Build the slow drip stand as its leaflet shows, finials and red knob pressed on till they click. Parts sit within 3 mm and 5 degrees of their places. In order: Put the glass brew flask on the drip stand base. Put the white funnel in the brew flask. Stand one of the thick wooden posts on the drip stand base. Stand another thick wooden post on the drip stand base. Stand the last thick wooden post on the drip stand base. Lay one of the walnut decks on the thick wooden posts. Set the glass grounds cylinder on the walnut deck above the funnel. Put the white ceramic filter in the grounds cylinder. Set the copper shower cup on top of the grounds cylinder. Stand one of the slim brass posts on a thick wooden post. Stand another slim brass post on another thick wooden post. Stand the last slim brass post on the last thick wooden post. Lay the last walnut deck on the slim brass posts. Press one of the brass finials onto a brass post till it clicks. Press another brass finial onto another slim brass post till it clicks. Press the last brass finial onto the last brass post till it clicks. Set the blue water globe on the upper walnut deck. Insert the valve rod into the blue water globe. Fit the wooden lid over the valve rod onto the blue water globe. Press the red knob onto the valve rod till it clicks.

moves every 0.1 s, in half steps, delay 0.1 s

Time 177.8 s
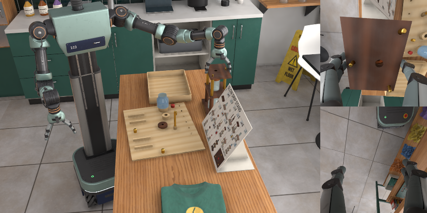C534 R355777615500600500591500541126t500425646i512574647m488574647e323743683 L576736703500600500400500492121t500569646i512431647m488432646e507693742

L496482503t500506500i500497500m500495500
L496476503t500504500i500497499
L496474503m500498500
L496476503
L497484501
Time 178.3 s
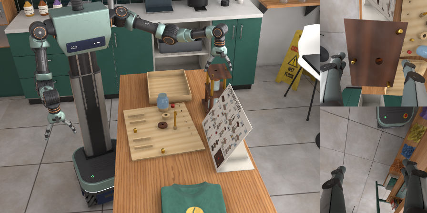C534 R355777615500600500591500541126t500425646i512574647m488574647e323743683 L576733703500600500400500492126t500575646i512427647m488426646e508692742

Li500499500
hold
hold
L487484486t500496500i500504500m500504500
L476472466498500499500t500488500i500512500m500512500
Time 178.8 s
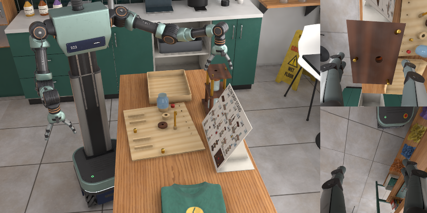C534 R355777615500600500591500541126t500425646i512574647m488574647e323743683 L576731703500600500400500492126t500575646i512426647m488426647e508691741

L463468440499502497500m500512500
L453472421497502496500t500490499i500510499m500511499
L442484408497502496500t500493499i500510499m500511499
L436502409499502497500t500494500i500511500m500511500
L433526419500504500500t500494500i500512500m500512500
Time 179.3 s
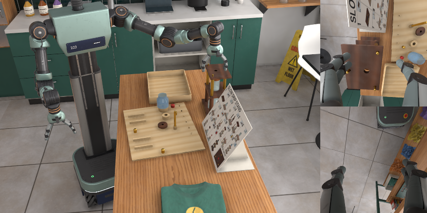C534 R355777615500600500591500541126t500425646i512574647m488574647e323743683 L566725686503600498400502494103t500561646i512441647m488442646e505694732

L431548431499506502500t500494500i500513500m500513500
L428566457499506502500t500493500i500512500m500512500
L425576479t500492500i500512500m500512500
L424580501501504503500t500491500i500512500m500512500
L421582513501506503500t500491500i500512500m500512500
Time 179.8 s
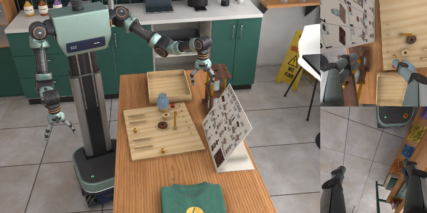C534 R355777615500600500591500541126t500425646i512574647m488574647e323743683 L548739671502600498400502498076t500552646i512458647m488459646e497707728

L423580523t500491500i500505500m500505500
L425582527500504500500t500491500i500505500m500505500
L429580533t500489500i500503500m500502500
L431580537501502503500t500496500i500501500m500501500
L434582543t500494499i500507499m500507499
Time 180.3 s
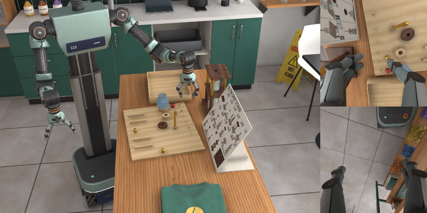C534 R355777615500600500591500541126t500425646i512574647m488574647e323743683 L528761676502600499400502502052t500538646i512469647m488470647e488723744

L438586545501502503500t500497500i500501500m500501500
L443584544t500494499i500504499m500504499
L448582540t500486497i500509498m500508498
L464568528t500498500i500501500m500499500
L481550517t500501501i500497501m500496501
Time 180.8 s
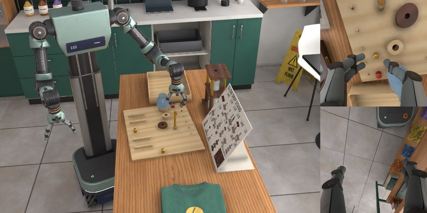C534 R355777615500600500591500541126t500425646i512574647m488574647e323743683 L512786688501600500400501503033t500526644i512476645m488477645e477733761

L491526509
hold
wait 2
L499498502
hold
L500500500
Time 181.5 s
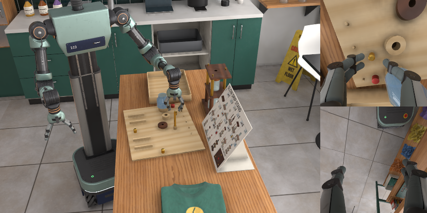C534 R355777615500600500591500541126t500425646i512574647m488574647e323743683 L510791690500600500400500503042t500530646i512471647m488471647e476734762

L503500499
hold
hold
hold
L498514503502502501500t500491500i500508500m500508500
L500528504t500488500i500512500m500512500
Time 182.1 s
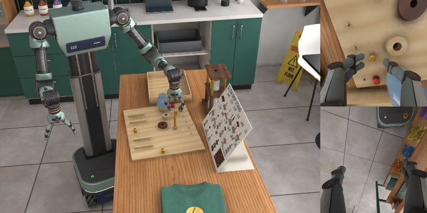C534 R355777615500600500591500541126t500425646i512574647m488574647e323743683 L511792689500600500400500503042t500530646i512471647m488471647e476734761

L498532503t500488500i500512500m500512500
L499522502t500492500i500511500m500511500
L499512502t500493497i500505498m500505498
Lt500497500i500503500m500503500
Lt500494498i500504498m500504498
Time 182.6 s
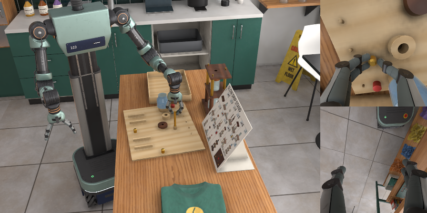C534 R355777615500600500591500541126t500425646i512574647m488574647e323743683 L511798690500600500400500504013t500515645i512486646m488485646e474736760

Lt500488496i500511497m500510497
Lt500480490i500517493m500516493
Li500515494
Lt500483492i500513495m500514495
hold
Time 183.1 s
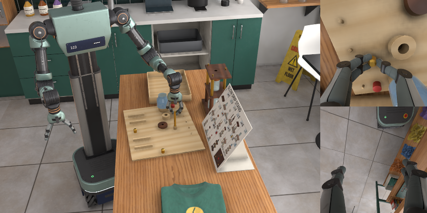C534 R355777615500600500591500541126t500425646i512574647m488574647e323743683 L511798690500600500400500504008t500512644i512488646m488487645e474736760

Lt500484493
hold
hold
L499478502
L501456498
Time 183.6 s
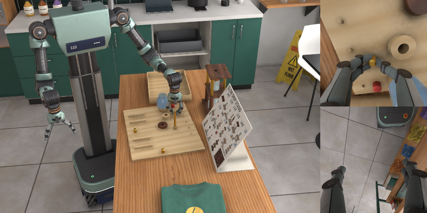C534 R355777615500600500591500541126t500425646i512574647m488574647e323743683 L511798690500600500400500504008t500513644i512488646m488488646e474736760

L511434492
L522418485
L535404483
L542404491
L541408509
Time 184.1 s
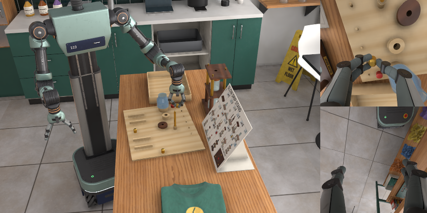C534 R355777615500600500591500541126t500425646i512574647m488574647e323743683 L517778686500600500400500504008t500513644i512488646m488488646e484728758

L535418524
L524442534
L514468536
L505488524
hold
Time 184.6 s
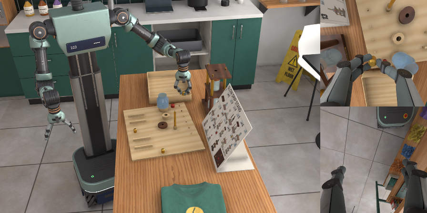C534 R355777615500600500591500541126t500425646i512574647m488574647e323743683 L524763693500600500400500504008t500513644i512488646m488488646e494718765

hold
hold
B501500500
B508497500
B522492500
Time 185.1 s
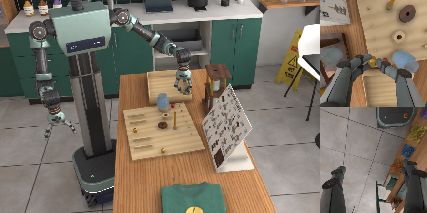C534 R355777615500600500591500541126t500425646i512574647m488574647e323743683 L524763693500600500400500504008t500513644i512488646m488488646e494718765

B537486500
B548483500
B550482500
B546483500
B535487500
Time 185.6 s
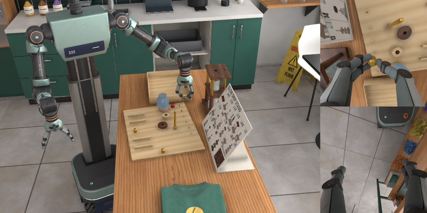C534 R357777594500600500591500541126t500425646i512574647m488574647e324743662 L526763672500600500400500504008t500513644i512488646m488488646e495718744

B521493500
hold
hold
hold
hold
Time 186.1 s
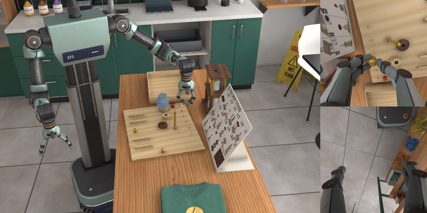C534 R357777585500600500591500541126t500425646i512574647m488574647e325743653 L527763663500600500400500504008t500513644i512488646m488488646e496718735

hold
L498498495500500500500
hold
hold
hold
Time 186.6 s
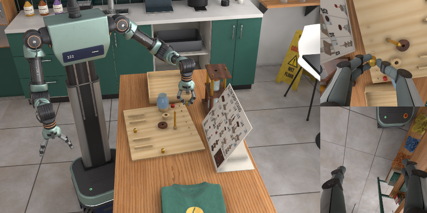C534 R358777584500600500591500541126t500425646i512574647m488574647e325743652 L527763662500600500400500504008t500513644i512488646m488488646e496718735

hold
L509478508
L522454514
L535430524
L542416531
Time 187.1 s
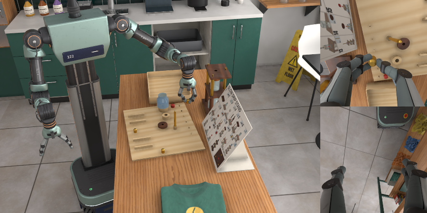C534 R358777584500600500591500541126t500425646i512574647m488574647e325743652 L530757664500600500400500504008t500513644i512488646m488488646e501711737

L548408534
L550404533
L550404533
L550408533
L555410538
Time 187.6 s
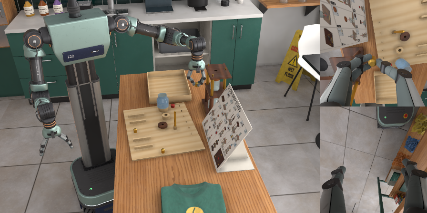C534 R358777584500600500591500541126t500425646i512574647m488574647e325743652 L544733672500600500400500504008t500513644i512488646m488488646e510691742

L561416543
L564438545
L566462546
L556496538
L538522526
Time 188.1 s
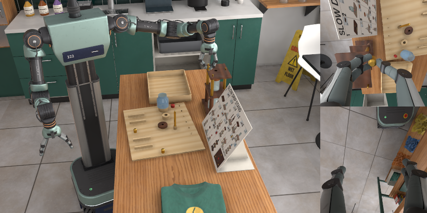C534 R358777584500600500591500541126t500425646i512574647m488574647e325743652 L562717683499600500400499504008t500513644i512488646m488488646e512685740

L520532513
L503530506
L496520503
L495510502
hold
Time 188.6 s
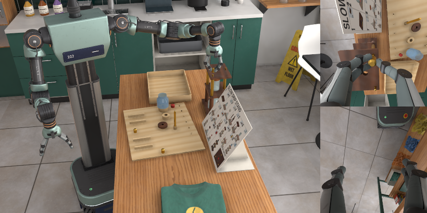C534 R358777584500600500591500541126t500425646i512574647m488574647e325743652 L566725686500600500400500504008t500513644i512488646m488488646e511686740

hold
hold
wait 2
L495496502t500485493m500514494
hold
L495496502
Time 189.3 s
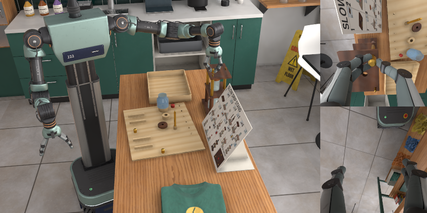C534 R358777584500600500591500541126t500425646i512574647m488574647e325743652 L565725685500600500400500504008t500513644i512488646m488488646e511686740

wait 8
L495498504
hold
L497500505
L498506503
L496508503
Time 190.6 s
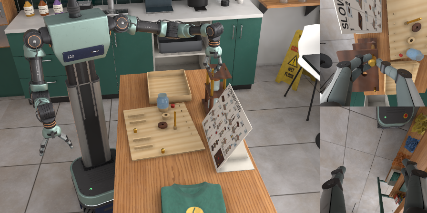C534 R358777584500600500591500541126t500425646i512574647m488574647e325743652 L565725686500600500400500504008t500513644i512488646m488488646e511686741

L497508501
L496504503
hold
L496498503
L496500503
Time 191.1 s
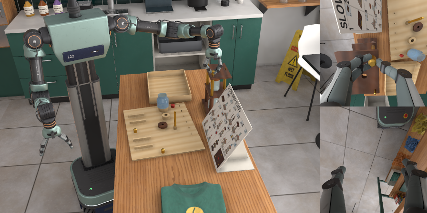C534 R358777584500600500591500541126t500425646i512574647m488574647e325743652 L565728686500600500400500504008t500513644i512488646m488488646e511686742

L495502502
L495502502
L497504501
L497506501
L496508503
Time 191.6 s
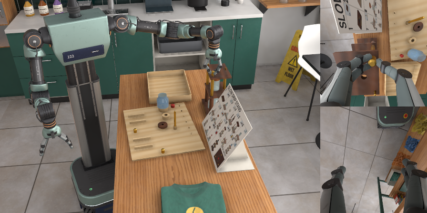C534 R358777584500600500591500541126t500425646i512574647m488574647e325743652 L565729686500600500400500504008t500513644i512488646m488488646e511687742

L496508503
L496504503
hold
hold
L496504503
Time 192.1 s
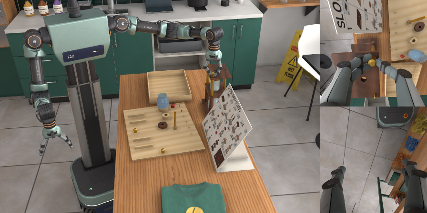C534 R358777584500600500591500541126t500425646i512574647m488574647e325743652 L565731686500600500400500504008t500513644i512488646m488488646e511687742

L496510503t500479490i500517493m500519491
L496516503t500478488i500518492m500520490
L497520501
L497526501t500478488
L499528502
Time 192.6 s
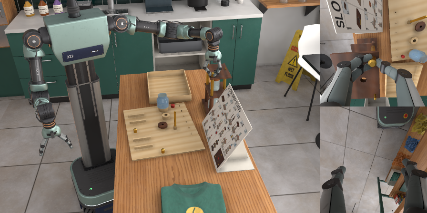C534 R357777584500600500591500541126t500425646i512574647m488574647e325743652 L565732686501600500400501504006t500512644i512489645m488489645e511687742

L499528502t500477487i500518492m500517493
L499524502
L499516502
L499504502
L499498502
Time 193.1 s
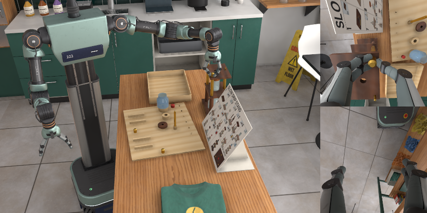C534 R357777584500600500591500541126t500425646i512574647m488574647e325743652 L565732686501600500400501504006t500512644i512489645m488490644e511688742

L499494502
L496494503
hold
hold
hold
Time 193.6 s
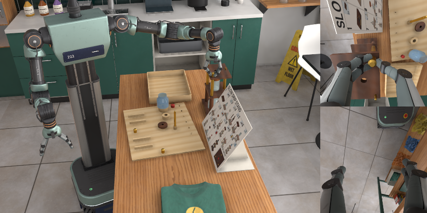C534 R358777584500600500591500541126t500425646i512574647m488574647e325743652 L565732686500600500400500504006t500512644i512489645m488489645e511687742

L496498503t500482492i500514494m500513495
Lt500494497i500505498m500505498
Lt500501500i500499500m500499500
L495496502t500502499i500498500m500498500
L496494503t500502499i500496500m500497500
L496490503t500503500i500496500m500496500
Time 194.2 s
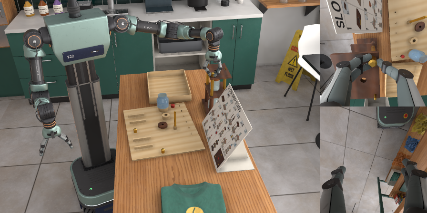C534 R358777584500600500591500541126t500425646i512574647m488574647e325743652 L565731686500600500400500504012t500516644i512487646m488487645e511687742

L496482503t500506501i500492501m500493501
L495474502t500506501m500493501
L495470502t500504501m500495501
L496470503
L496480503m500499501
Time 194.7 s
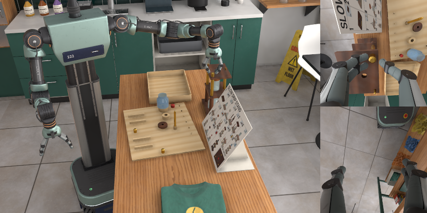C534 R358777584500600500591500541126t500425646i512574647m488574647e325743652 L565726686500600500400500504025t500522645i512479647m488480646e511686742

hold
Lt500501500
hold
L497498498t500505500i500496500m500496500
L494494483498500495500t500508500i500492500m500492500
L488492461498500492500
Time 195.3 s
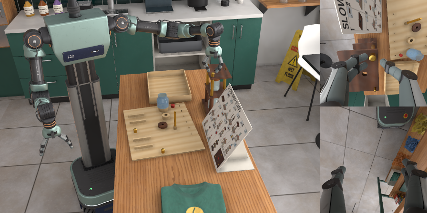C534 R358777584500600500591500541126t500425646i512574647m488574647e325743652 L565725684501600500400501504033t500526645i512476647m488476647e511687740

L477494434496500491500
L469502412494500490500
L463516402494500490500
L462530405495498493500
L456542407
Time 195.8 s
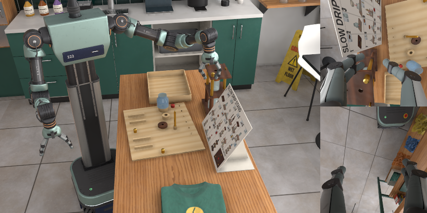C534 R358777584500600500591500541126t500425646i512574647m488574647e325743652 L559727664508600496400508503042t500530645i512471647m488471647e509698727

L453548412498500499500
L447552418
L446552421499500502500
L441554421
L439550425499500502500
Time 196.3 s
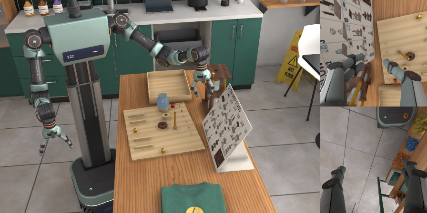C534 R358777584500600500591500541126t500425646i512574647m488574647e325743652 L545742639508600495400508503042t500530645i512471647m488471647e497713703

L434550426500500504500
L430550429
L428552432501500503500
L423552436
L422552443501500503500
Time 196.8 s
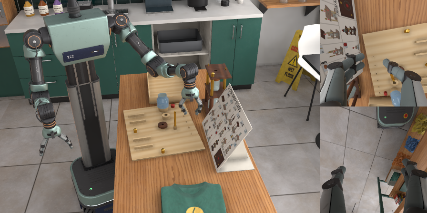C534 R358777584500600500591500541126t500425646i512574647m488574647e325743652 L529755622505600495400505503042t500530645i512471647m488471647e486719690

L420556446
L420560451501500503500
L419562457
L419566461503500502500
L420570467503500502500
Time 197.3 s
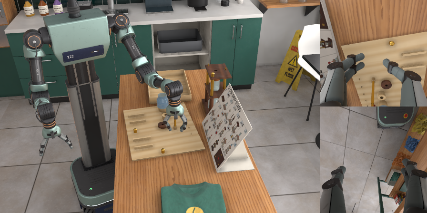C534 R358777584500600500591500541126t500425646i512574647m488574647e325743652 L507771608503600497400503503042t500530645i512471647m488471647e470724680

L429570472503500502500
L435574477503500504500
L456562484
L476548493500500500500
L491526500
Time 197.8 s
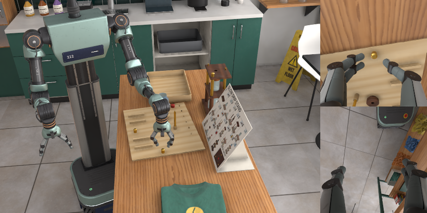C534 R357777584500600500591500541126t500425646i512574647m488574647e325743652 L492790601501600500400501503042t500530645i512471647m488471647e459725674

hold
hold
hold
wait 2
L503498504
hold
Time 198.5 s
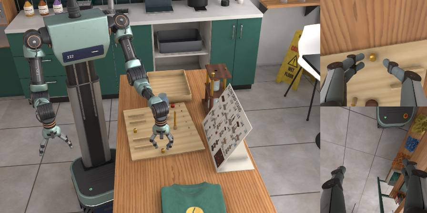C534 R357777584500600500591500541126t500425646i512574647m488574647e325743652 L491792601501600500400501503042t500530645i512471647m488471647e458725674

hold
hold
L498514503500502500500t500492500i500508500m500509500
L498528503501502503500t500489500i500512500m500512500
L498530503t500489500i500512500m500512500
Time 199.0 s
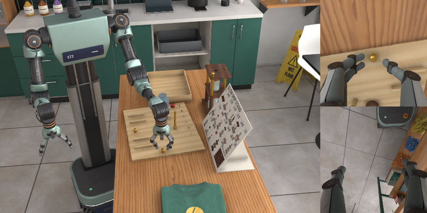C534 R357777584500600500591500541126t500425646i512574647m488574647e325743652 L491795602500600500400500504031t500525645i512476647m488477647e459724673

L501520503t500489500i500511500m500511500
L500510504t500494498i500505498m500506498
L501502503498500499500t500498500i500503500m500503500
L498498503t500497499i500503499m500503499
Lt500491497i500507498m500507498
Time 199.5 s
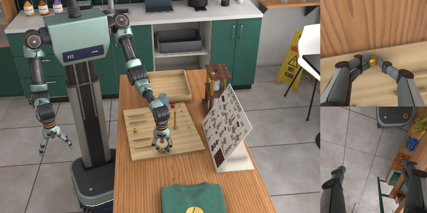C534 R358777584500600500591500541126t500425646i512574647m488574647e325743652 L491799602500600500400500504014t500516645i512486646m488486646e459724673

Lt500490496i500508497m500509497
Lt500492497m500507497
Lt500491496i500508497m500508497
Lt500489495i500509496m500509496
Li500509497
